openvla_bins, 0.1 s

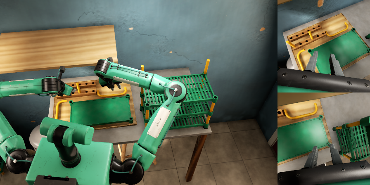R -127 -28 1469, 23 43 87, 97 -18 -17, 32. L -374 -20 1454, 21 6 98, 88 42 -21, 32. Base. Camera 1363, 0 -66 -75

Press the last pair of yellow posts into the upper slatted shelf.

111 132 134 128 129 126 74 118 131 138 126 129 128 74 128 128 128
